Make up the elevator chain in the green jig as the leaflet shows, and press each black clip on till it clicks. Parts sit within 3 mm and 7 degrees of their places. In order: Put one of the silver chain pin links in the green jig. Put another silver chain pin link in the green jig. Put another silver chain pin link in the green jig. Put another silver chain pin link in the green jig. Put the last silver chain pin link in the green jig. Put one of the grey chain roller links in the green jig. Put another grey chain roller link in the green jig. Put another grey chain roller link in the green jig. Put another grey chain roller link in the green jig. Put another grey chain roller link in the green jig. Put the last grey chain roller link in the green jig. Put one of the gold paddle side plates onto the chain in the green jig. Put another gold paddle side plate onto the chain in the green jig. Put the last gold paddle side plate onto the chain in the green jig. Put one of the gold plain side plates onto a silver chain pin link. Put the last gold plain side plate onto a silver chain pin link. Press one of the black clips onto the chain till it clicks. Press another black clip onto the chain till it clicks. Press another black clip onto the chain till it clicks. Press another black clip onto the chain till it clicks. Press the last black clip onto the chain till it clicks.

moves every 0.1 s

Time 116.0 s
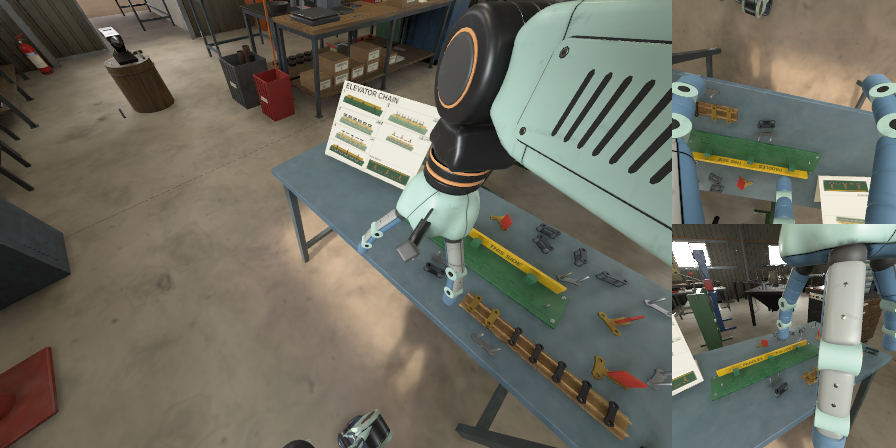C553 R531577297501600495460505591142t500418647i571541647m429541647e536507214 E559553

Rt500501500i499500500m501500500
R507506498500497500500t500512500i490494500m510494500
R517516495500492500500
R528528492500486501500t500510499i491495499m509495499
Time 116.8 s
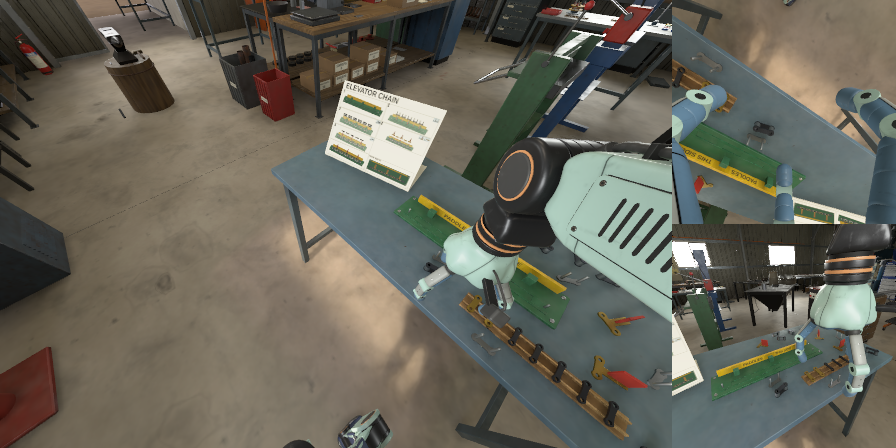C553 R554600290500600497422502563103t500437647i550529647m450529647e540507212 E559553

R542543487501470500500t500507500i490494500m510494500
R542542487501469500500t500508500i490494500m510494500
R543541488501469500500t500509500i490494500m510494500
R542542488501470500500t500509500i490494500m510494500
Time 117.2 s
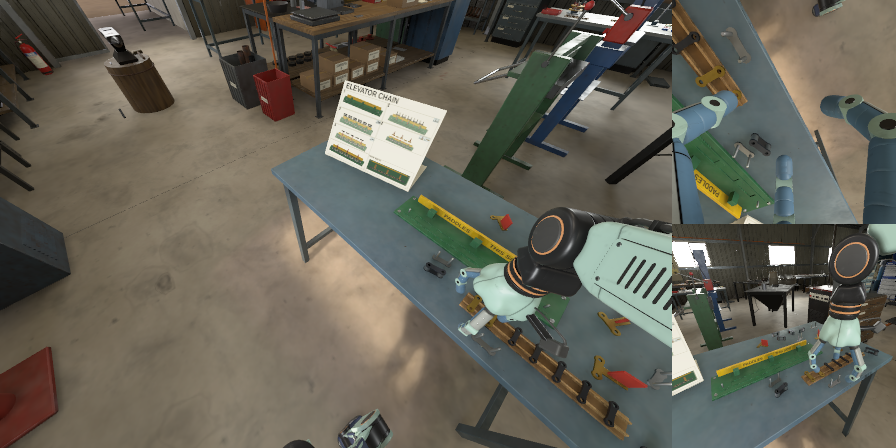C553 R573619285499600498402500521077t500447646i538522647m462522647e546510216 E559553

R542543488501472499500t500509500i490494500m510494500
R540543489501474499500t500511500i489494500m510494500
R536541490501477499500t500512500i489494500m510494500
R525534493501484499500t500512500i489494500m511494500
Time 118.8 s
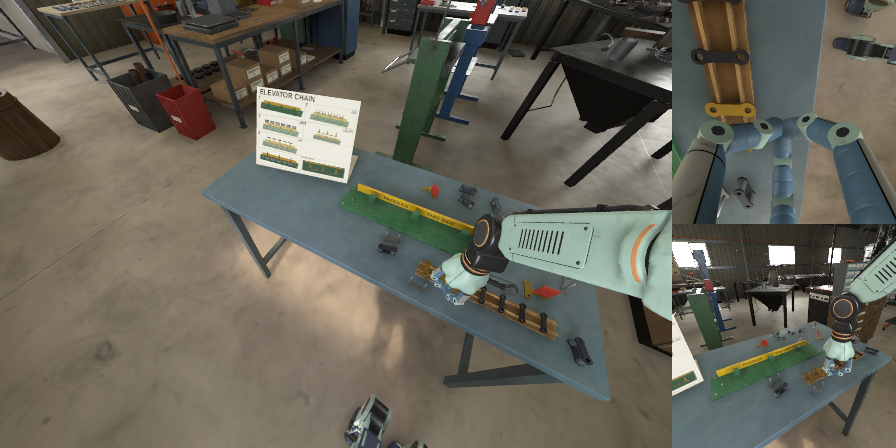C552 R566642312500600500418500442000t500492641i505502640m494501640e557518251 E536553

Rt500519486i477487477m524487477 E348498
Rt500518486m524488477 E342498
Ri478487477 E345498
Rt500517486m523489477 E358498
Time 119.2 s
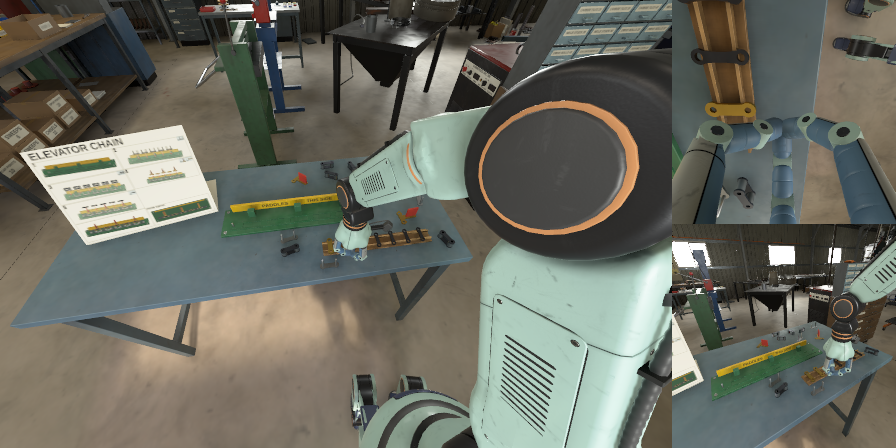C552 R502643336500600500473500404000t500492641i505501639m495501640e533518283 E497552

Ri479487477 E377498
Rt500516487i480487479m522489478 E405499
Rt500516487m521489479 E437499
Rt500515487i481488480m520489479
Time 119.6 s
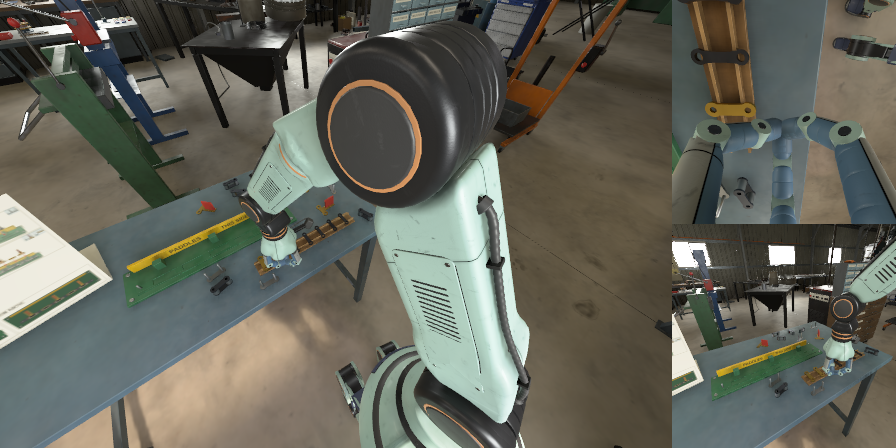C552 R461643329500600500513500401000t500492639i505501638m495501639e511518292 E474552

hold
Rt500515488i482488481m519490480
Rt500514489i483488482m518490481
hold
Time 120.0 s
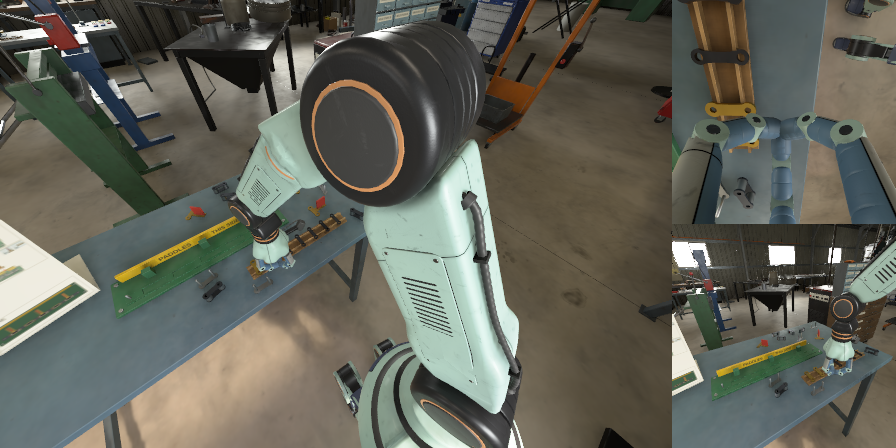C551 R459643328500600500516500401000t500490638i505500636m495500637e509518293 E472552

Rt500514490i484489483m517491483
Rt500514490
R497500498t500511493i486491487m514492487
R490500493t500501499i499498499m501500499
R482500488t500485506i516508508m484509508
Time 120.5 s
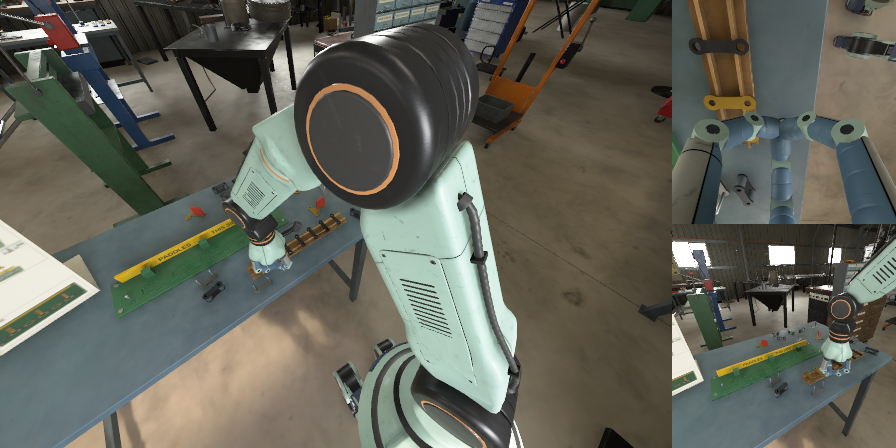C551 R456643326500600500516500401000t500489639i506500637m493500637e508519292 E472552

R476500483t500480507i522512510m478513510
R473500482t500448507i514509509m486509509
R474500483t500456503i506505504m495505504
R479500486t500470499i500502501
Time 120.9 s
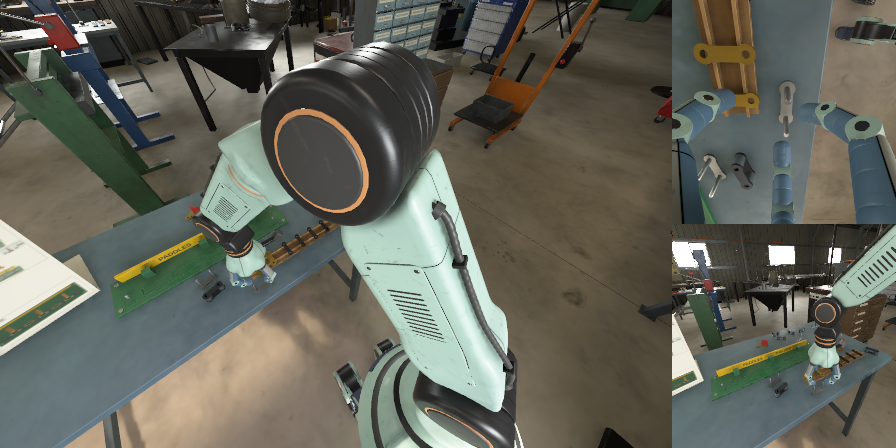C551 R444643319500600500516500401058t500439647i523510647m477511647e502521290 E472552

R486500490t500493498i498500500m503500500
R492500494t500504500i497500500m503499500
R497500498t500511500i497499500m504499500
Rt500515500i496499500m503499500
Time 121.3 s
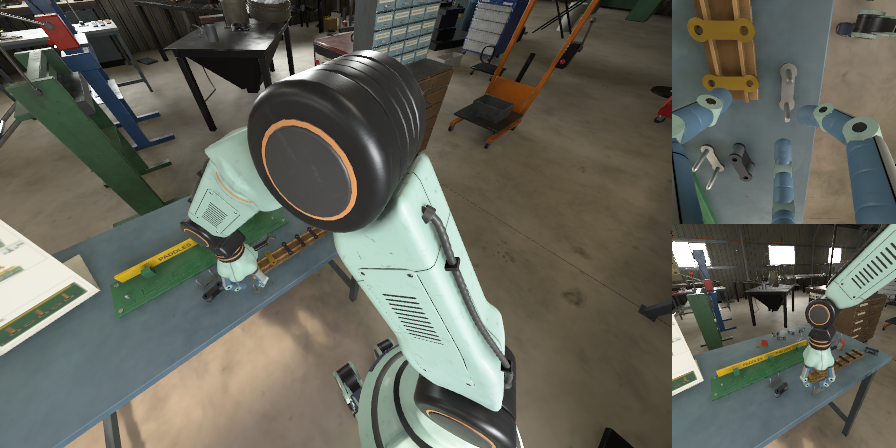C551 R441643316500600500516500401051t500443647i520510647m481510647e500522289 E472552

Rt500513500
Rt500511500m502499500
Rt500511500i498500500
Rt500511500
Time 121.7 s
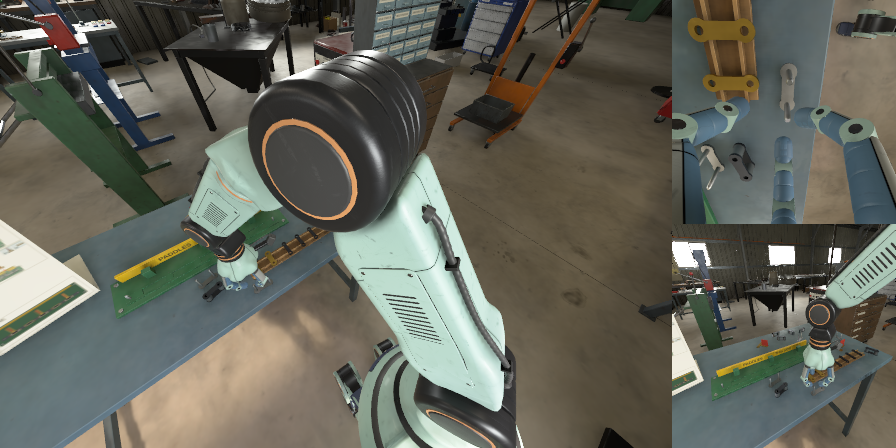C551 R441643316500600500516500401038t500459647i517509647m483509647e500522289 E472552

Rt500511500
Rt500512500i499500500m501500500
Rt500512500
Rt500512500
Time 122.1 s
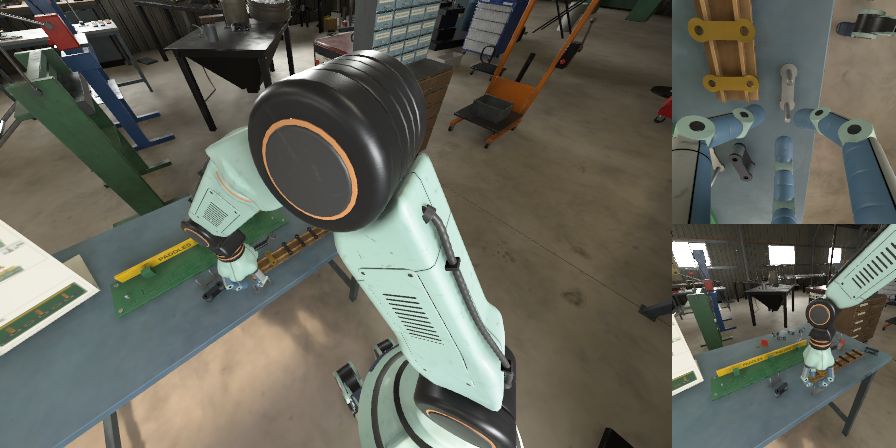C551 R441643316500600500516500401027t500474647i516509647m484509647e500522289 E472552

Rt500504498i494496497m506497497
Rt500515493i479488488m521488487
Rt500503499i497498499m504498498
Rt500511496i490494494m510494494
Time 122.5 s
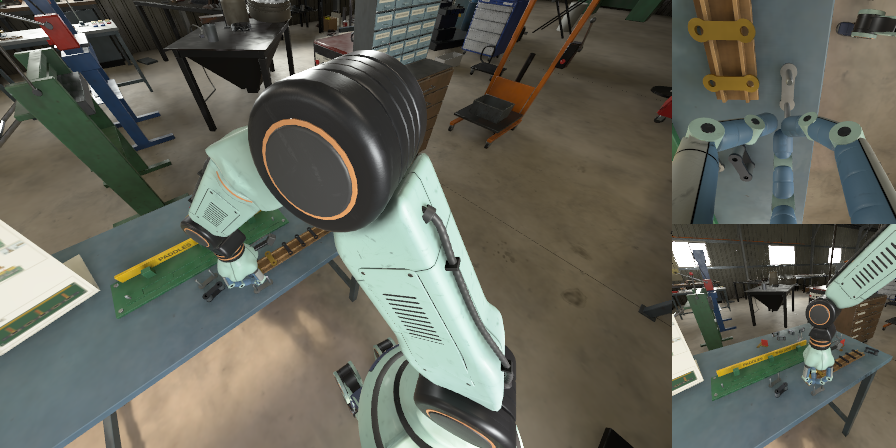C551 R441643316500600500516500401006t500484643i507503642m493503642e500522289 E472552

Rt500495504i510507505m490507505
Rt500499501i501501501m499501501
Rt500495504i509506505m491506505
hold
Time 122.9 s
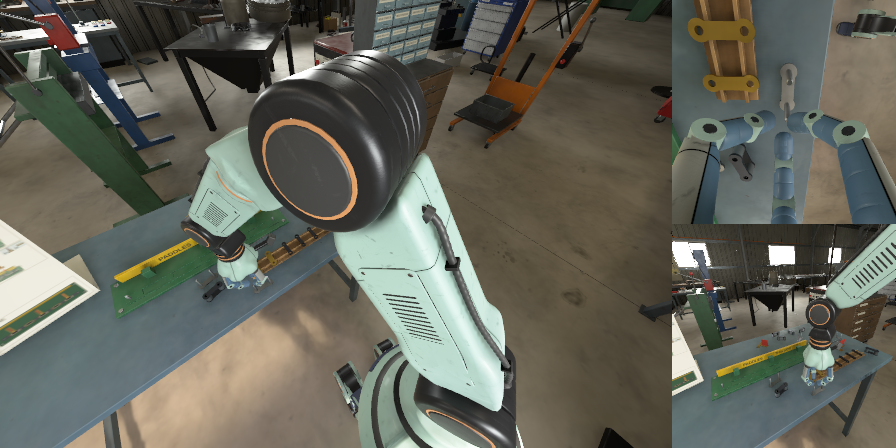C551 R441643316500600500516500401015t500482646i513507645m488507645e500522289 E472552

hold
hold
Rm499501500
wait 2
R499506497500502500500
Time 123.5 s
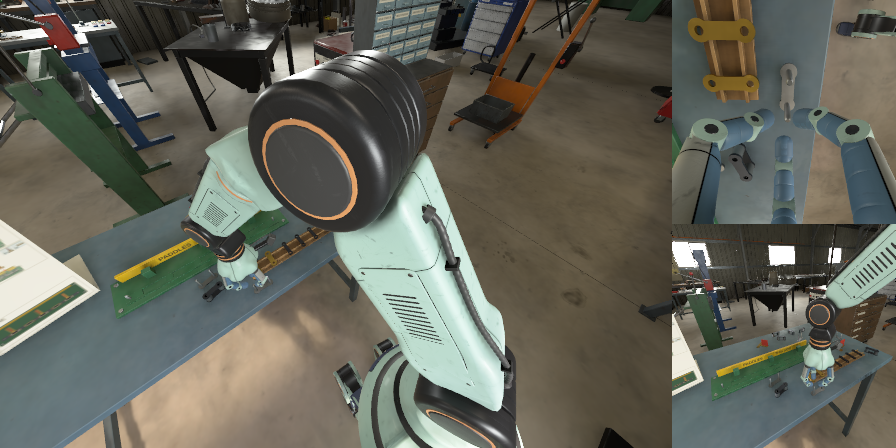C551 R441643316500600500516500401021t500481647i516509647m484509647e500522289 E472552

R499513495500503500500
R500519496
R500521498
R500518500
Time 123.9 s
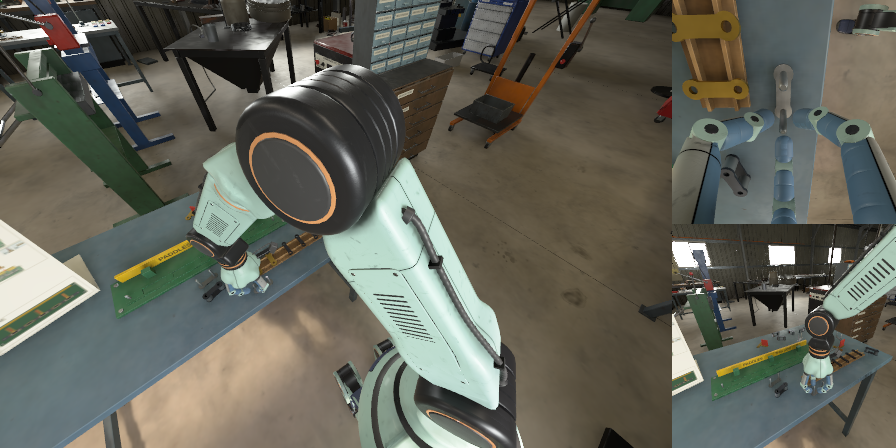C551 R441650315500600500513500401021t500481647i516509647m484509647e497525291 E472552

R500512500
R500506500
hold
hold
Rt500506500i495497500m504497500
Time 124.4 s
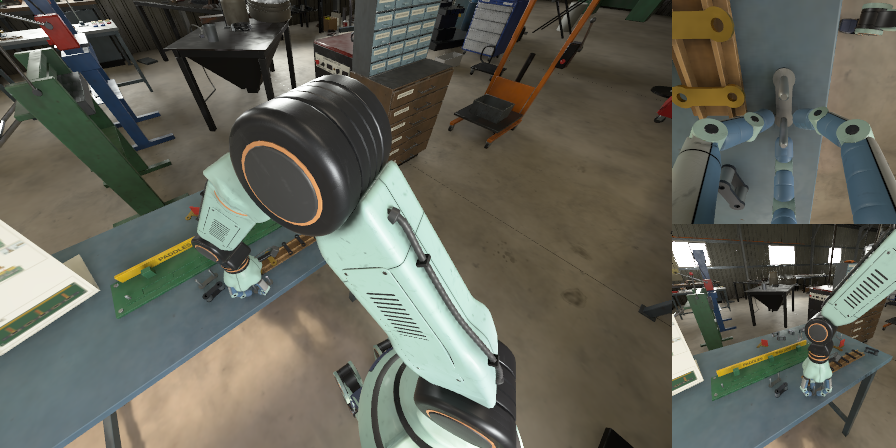C551 R441653315500600500513500401021t500481647i516509647m484509647e495526292 E472552

hold
Rt500506500i494497500m505497500
Rt500505500m505498500
Rt500504498i495498497m504498498
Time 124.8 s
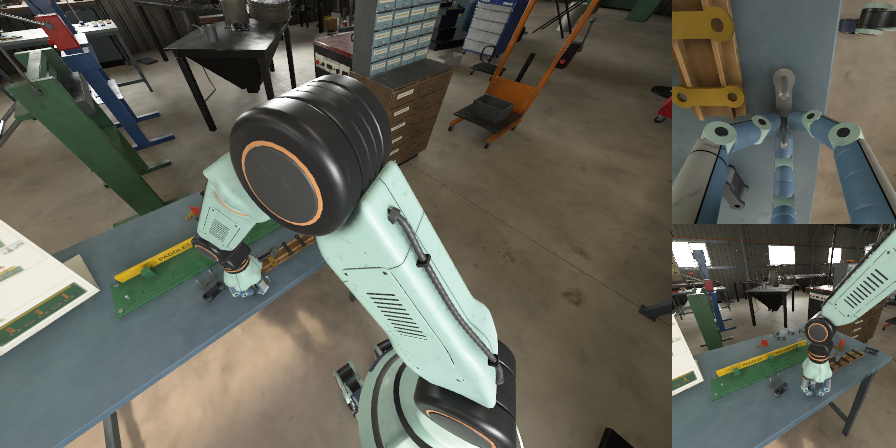C551 R441653315500600500513500401008t500488647i510506647m489506647e495526292 E472552

Rt500507497i491495495m508496496
R500499500t500501500i499499500m501499500
R500494500t500502499i498498499m502499499
R500488500t500506497i493496496m507496496
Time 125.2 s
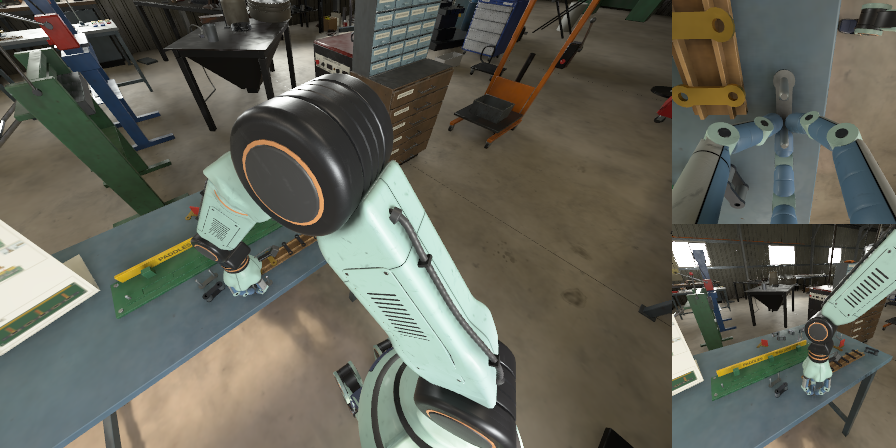C551 R441652315500600500513500401005t500490647i509505647m491505646e496526291 E472552

R500481500t500508495i489494493m510494494
R500474500t500507496i490495494m509495495
R500470500t500508496i489494494m510495495
R500472500i489494493m510494494
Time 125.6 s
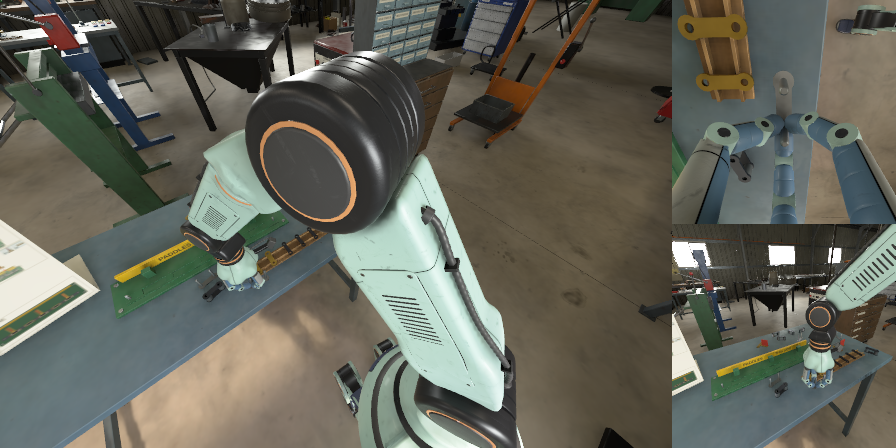C551 R441642315500600500513500401003t500491646i508505646m492505645e501521289 E472552

R500477500
R500483500
R500491500
hold
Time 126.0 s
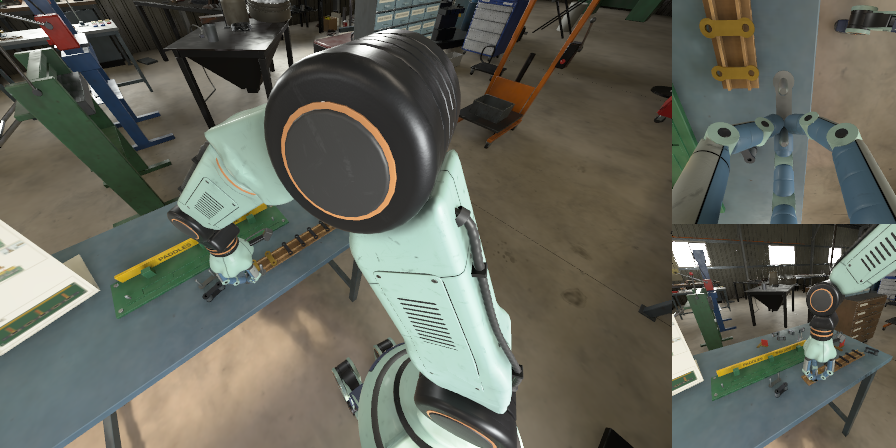C551 R441634315500600500513500401002t500491646i508505646m492504645e504518287 E472552

hold
hold
B506502502
B516507507
B528512512
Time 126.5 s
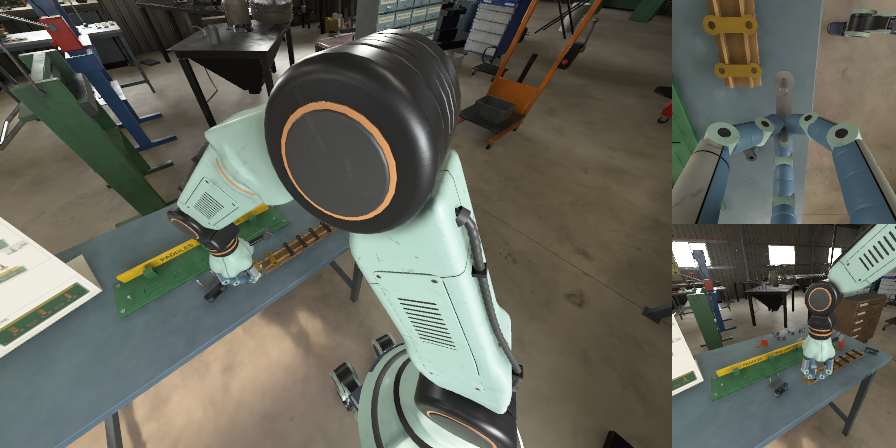C551 R441634315499600500513500401002t500491646i508505646m492504645e503518288 E472552

B538517516
B546520519
B552523522
B556525524
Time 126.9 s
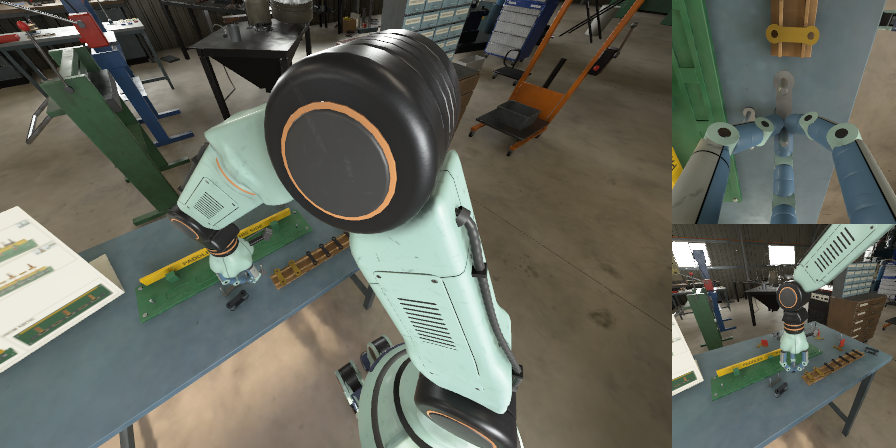C551 R441634315500600500513500401002t500491646i508505646m492504645e504518287 E472552

B558526525
B558526525
B555525524
B549522521
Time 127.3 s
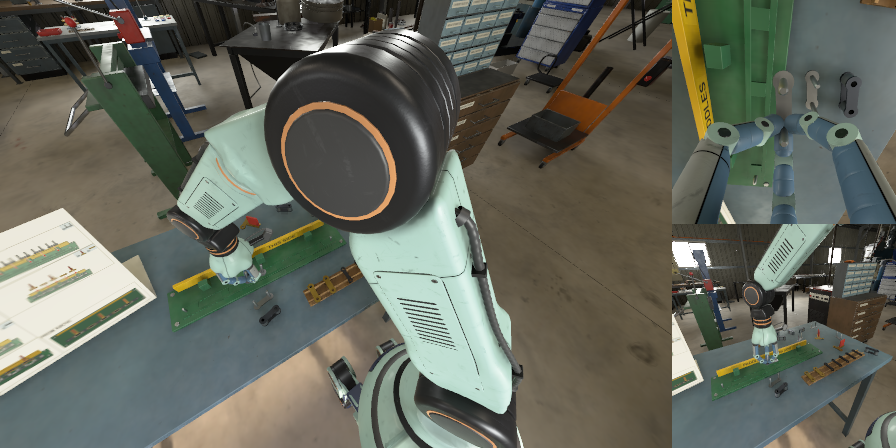C552 R441635315500600500513500401002t500491646i508505646m492504645e505518286 E472552

B543519518
B534515515
B524510511
B514506506
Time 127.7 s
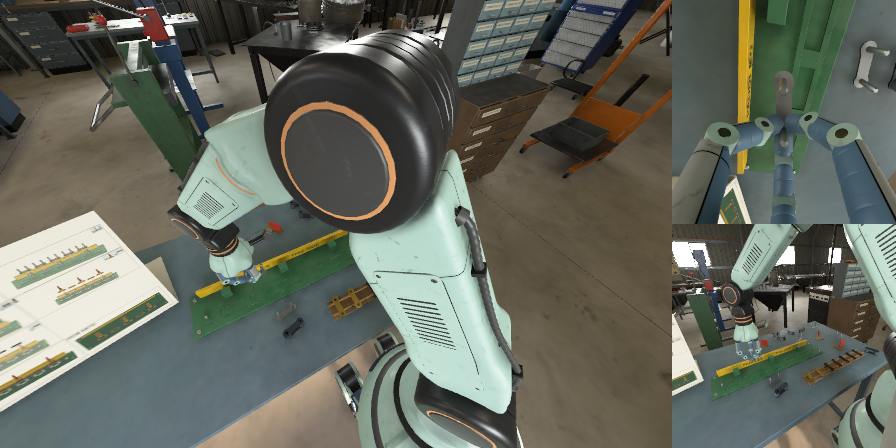C552 R442635315500600500513500401002t500491646i508505646m492504645e505518286 E472552

hold
hold
hold
hold
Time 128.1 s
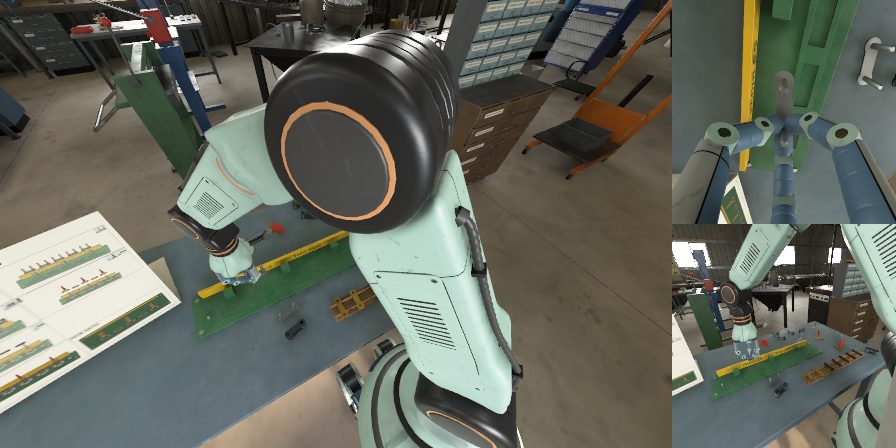C551 R441634315500600500513500401002t500491646i508505646m492504645e504518287 E472552

hold
hold
hold
R491503490502502500500
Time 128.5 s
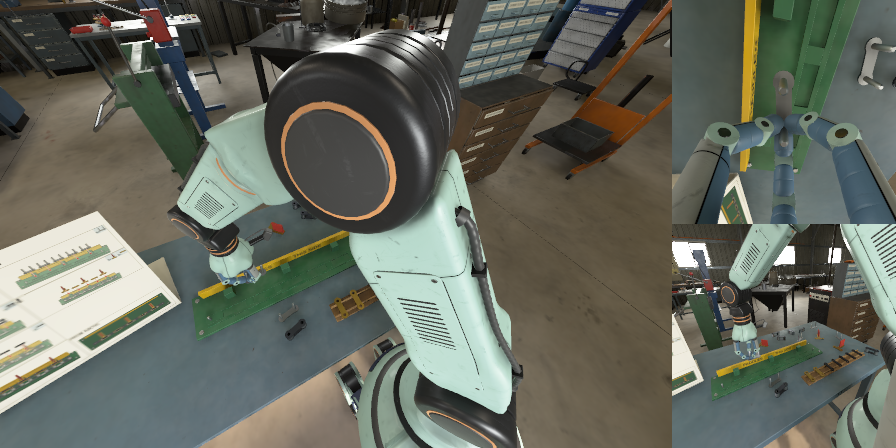C551 R441634315500600500513500401002t500491646i508505646m492504645e504518287 E472552

R481508480505504500500
R471514470510507501500
R467518464512509502500
R471520468510507502500
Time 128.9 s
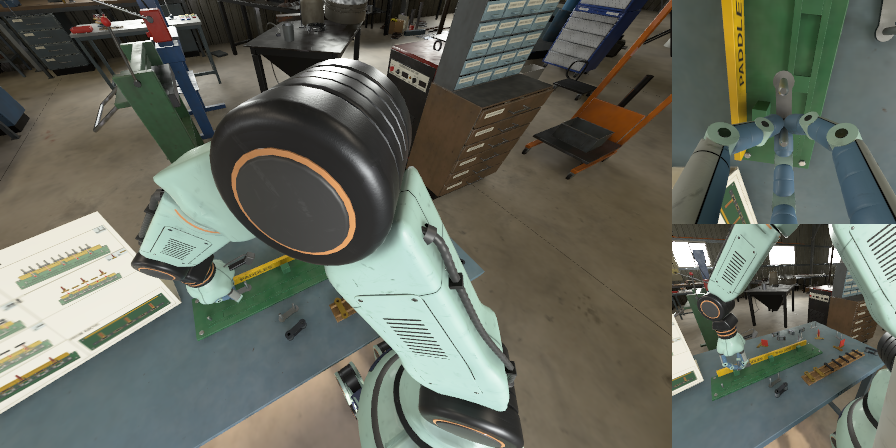C551 R432639306499599511505511401002t500491646i508505646m492504645e496522281 E472552

R481520479507505501500
R491516490504503501500t500507497i491494495m508496496
R498511498t500506497i493496496m507497497
R501506500
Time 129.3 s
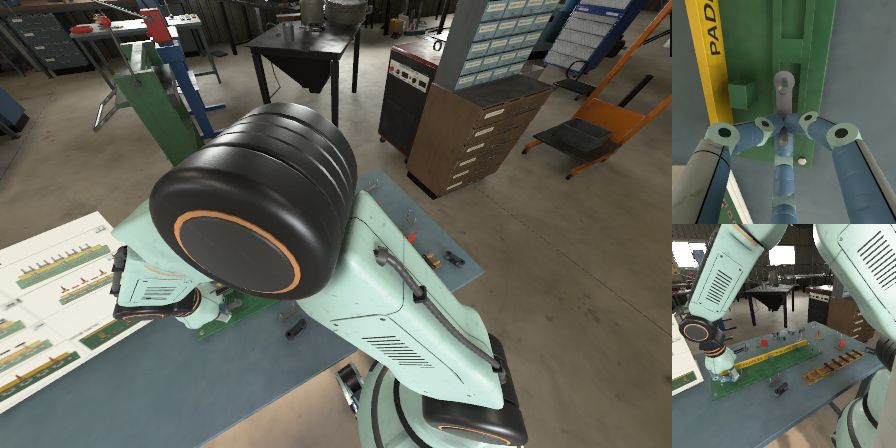C551 R425647298499598520499520402003t500491646i508504646m492505646e489526278 E472552

Rt500505497i493496496
Rm506497496
Ri494496497m506497497
R500500501i493496496
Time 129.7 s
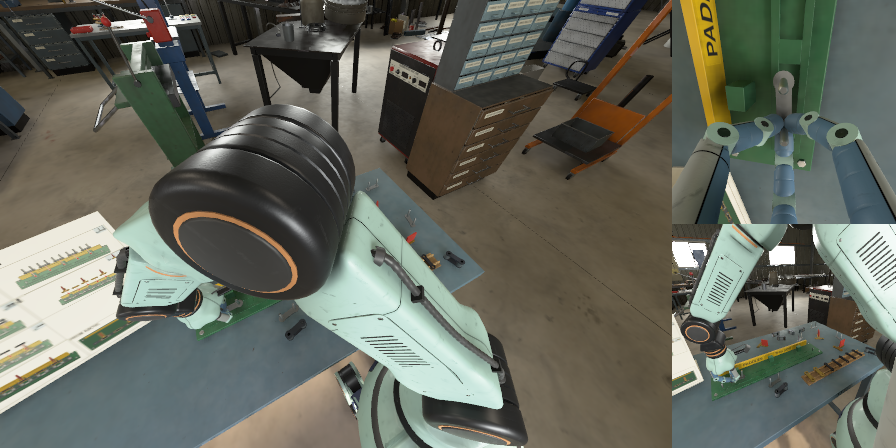C551 R425647298499598520499520402003t500491646i508505646m492505646e488526278 E472552

R501504501500500501500
R501508501m507497496
R501507501
R500504501499502500500
